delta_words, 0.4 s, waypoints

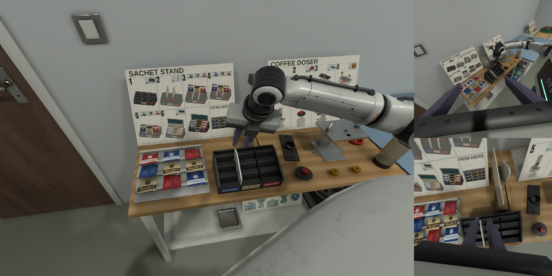R 108 431 423, -6 95 32, 99 10 -12, 24. L -211 107 94, 47 53 70, 85 -7 -52, 128. Base. Camera 570, 0 70 72, 100 0 0

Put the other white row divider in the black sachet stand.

R right 23 up 15 away 48 tipnear 4 cw 39 tipleft 12 L right 0 B500500500
